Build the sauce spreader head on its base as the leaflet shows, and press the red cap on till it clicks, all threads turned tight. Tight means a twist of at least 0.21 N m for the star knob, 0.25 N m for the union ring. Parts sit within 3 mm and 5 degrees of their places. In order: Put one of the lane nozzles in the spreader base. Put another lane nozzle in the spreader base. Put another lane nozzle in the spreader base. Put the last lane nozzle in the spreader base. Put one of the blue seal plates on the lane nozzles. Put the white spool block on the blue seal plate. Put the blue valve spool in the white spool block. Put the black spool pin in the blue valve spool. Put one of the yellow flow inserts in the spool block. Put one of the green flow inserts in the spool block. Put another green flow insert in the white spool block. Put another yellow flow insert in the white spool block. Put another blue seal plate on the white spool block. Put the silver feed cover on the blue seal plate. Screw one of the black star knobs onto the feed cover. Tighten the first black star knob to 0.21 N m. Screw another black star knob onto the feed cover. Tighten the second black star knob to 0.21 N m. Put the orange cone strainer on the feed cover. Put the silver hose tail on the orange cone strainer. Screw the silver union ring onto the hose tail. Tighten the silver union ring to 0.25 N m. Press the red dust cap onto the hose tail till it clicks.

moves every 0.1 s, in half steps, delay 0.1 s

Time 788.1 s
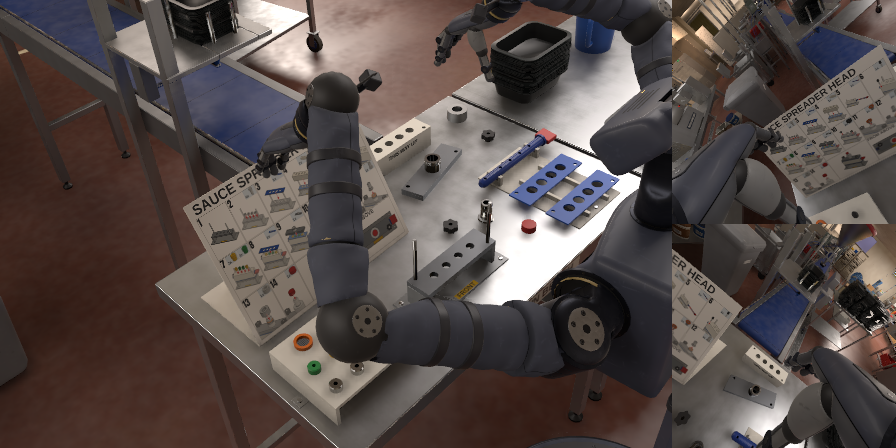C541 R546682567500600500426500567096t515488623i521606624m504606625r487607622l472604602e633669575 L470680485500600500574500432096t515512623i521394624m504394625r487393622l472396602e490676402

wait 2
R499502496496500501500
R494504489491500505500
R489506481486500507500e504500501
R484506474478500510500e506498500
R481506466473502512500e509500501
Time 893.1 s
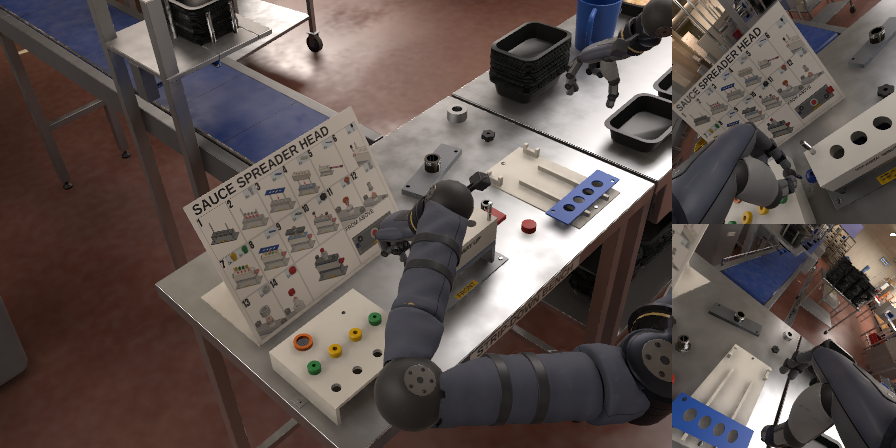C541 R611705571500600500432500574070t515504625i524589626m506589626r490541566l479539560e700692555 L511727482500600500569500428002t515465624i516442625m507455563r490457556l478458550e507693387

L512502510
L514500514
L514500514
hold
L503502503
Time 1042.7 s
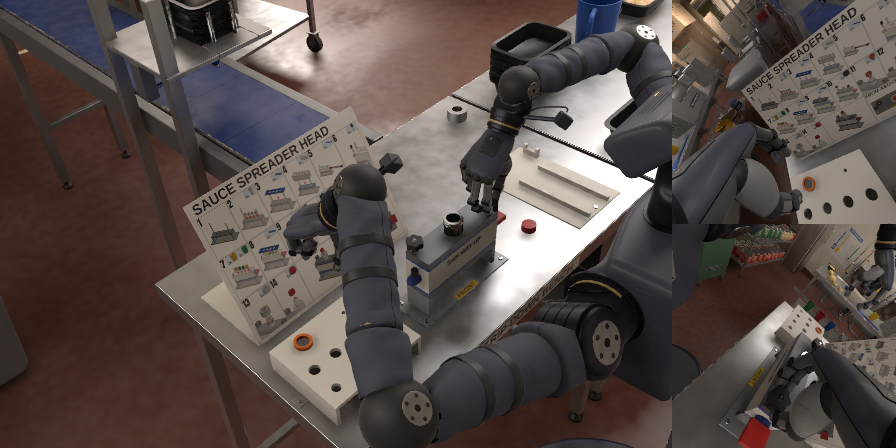C541 R552725515500600500429500430025t513525624i525564626m505565625r490540559l479539554e633684579 L476704464500600500579500438044t515483624i524424625m506424625r490460566l478461559e502686374

R506500498501590502500e518424468
R506500498501590502500r500501499l500501498
R505500496500592500500
R505500496500596500500e462416437
R505500496500602500500t506523493r499501499
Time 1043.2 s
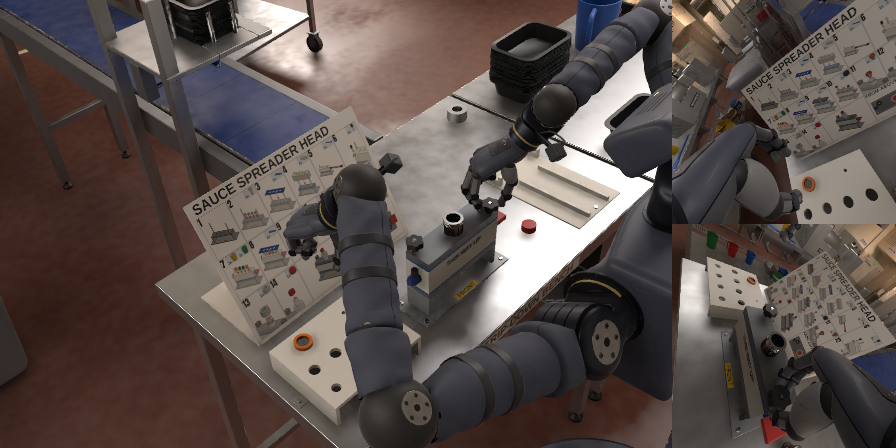C541 R552725515500600500400500498025t514525624i525565626m505565625r490542557l478541552e635665570 L476704464500600500579500438044t515483624i524424625m506424625r490460566l478461559e502686374

R504500494502608499500e430418406
R504500494502614499500
R502500495502616499500e421444395
R502500495502614499500t505522493i497483494
R502500495502614499500
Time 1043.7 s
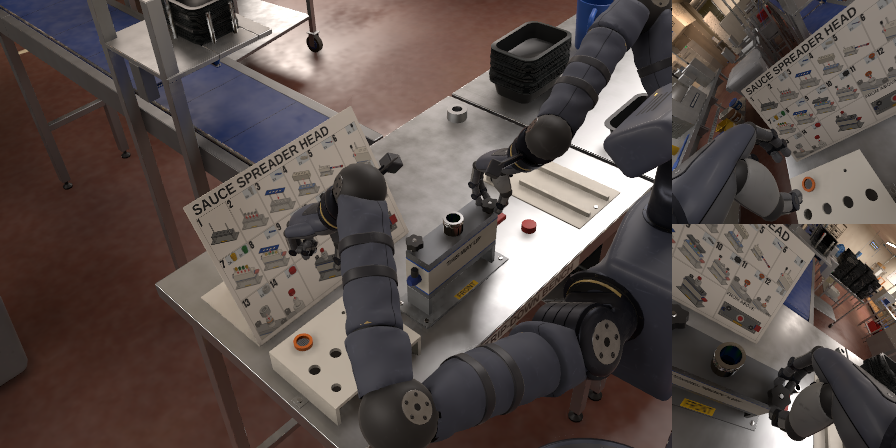C541 R552725516499600499451500587025t515526624i525565626m505565625r490542556l478541551e618647547 L476704464500600500579500438044t515483624i524424625m506424625r490460566l478461559e502686374

R501500496499614498500e435490426
R501500496499614498500
R501500496500612500500e442526481
R501500496499608498500
R501500496499600498500e474496448
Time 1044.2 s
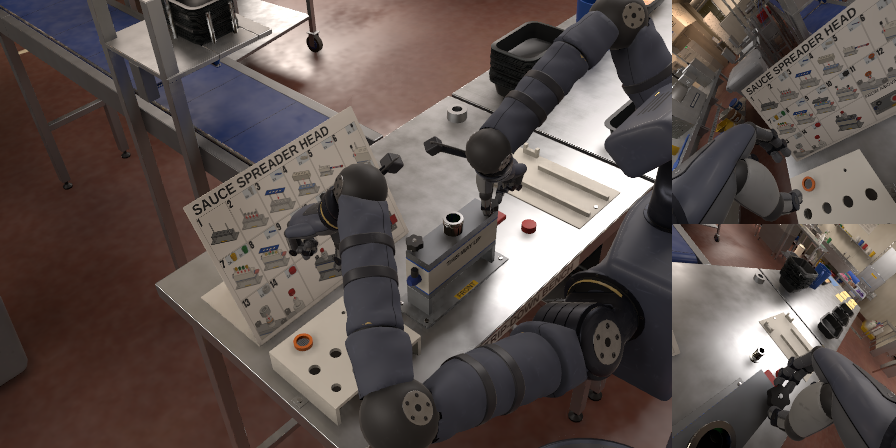C541 R553725515499600500551500586025t516526624i525566626m505565625r490542556l478541551e602646532 L476704464500600500579500438044t515483624i524424625m506424625r490460566l478461559e502686374

R501500496499584498500e495468404
R499498496500560500500t502523493m501490497e499472411
R497498499500530500500
hold
hold
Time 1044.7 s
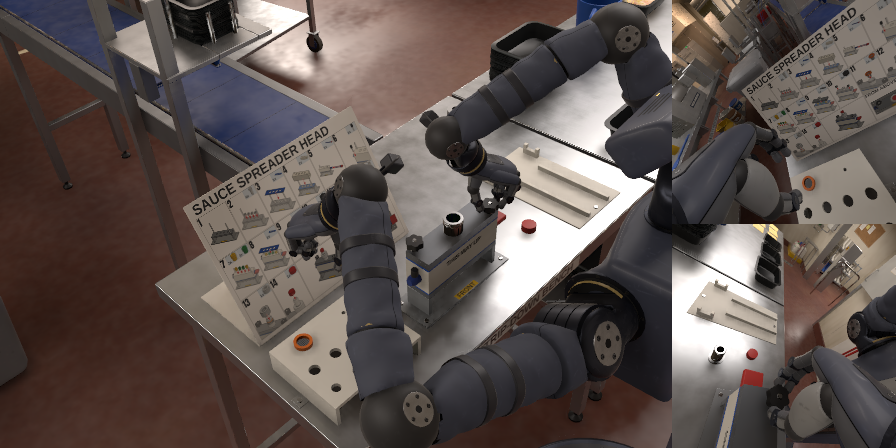C541 R553725515500600501592500538025t516525624i525565626m506564625r490542556l478541551e598643517 L476704463500600500579500439044t515483624i524424625m506424625r490460566l478461559e502686374

hold
Rt502514497i498489497m499494498
Rt500502500i500498500m500499500
Rt500499500i500501500m500501500
R499500498500494500500t500498500i500502500m500502500
R499500498500472500500t500497499i500503499m500503499e505502519
